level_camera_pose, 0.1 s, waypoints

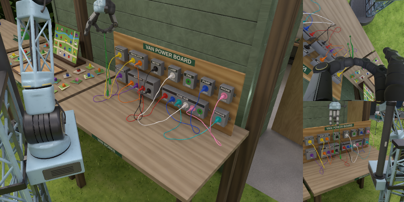R -258 461 1402, -10 99 -10, -98 -12 -17, 0, tips 0 -11 159, 30 94 177, 0 7 162, -30 94 176. Base. Camera 985, 0 54 84, 100 -1 0
R435615601490599490402488483000t500500500i500500500m500500500r500500500 B500500500

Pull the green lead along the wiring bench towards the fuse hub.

R444616590491599490407488465000t500522482i500499500m500464468r500499500
